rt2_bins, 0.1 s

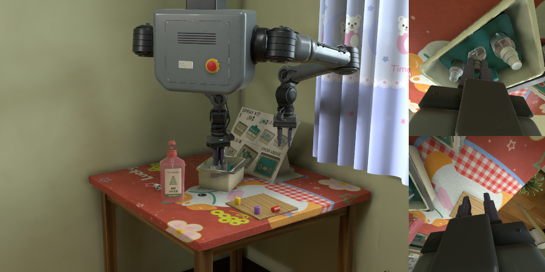R 440 -180 212, 0 0 -100, 15 -99 0, 29. L 442 115 97, 0 0 -100, 72 -70 0, 16. Base. Camera -1818 -705 815, 90 35 -24, 37 -93 0

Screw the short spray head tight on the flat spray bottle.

0 128 128 128 128 128 128 175 128 128 128 128 128 128 169 128 128 128
